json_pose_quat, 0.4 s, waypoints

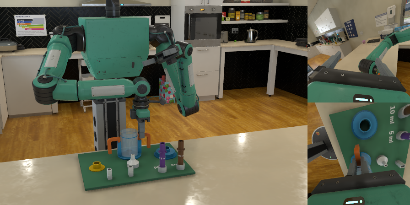R 510 -13 981, -1 0 -100, 100 -8 -1, 13. L 489 59 1297, 52 -85 -7, -78 -45 -43, 110. Base. Camera 1792 -449 1515, -90 34 -28, 36 93 0
{"right": {"position": [0.510, -0.013, 0.981], "rotation": [0.002, -0.736, -0.677, 0.004], "gripper": 0.013}, "left": {"position": [0.489, 0.059, 1.297], "rotation": [0.191, 0.545, -0.490, 0.654], "gripper": 0.110}, "base": [0.000, 0.000, 0.000]}

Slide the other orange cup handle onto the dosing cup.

{"right": {"position": [0.510, -0.013, 0.977], "rotation": [0.001, -0.736, -0.677, 0.001], "gripper": 0.030}, "left": {"position": [0.488, 0.059, 1.297], "rotation": [0.191, 0.544, -0.490, 0.654]}}
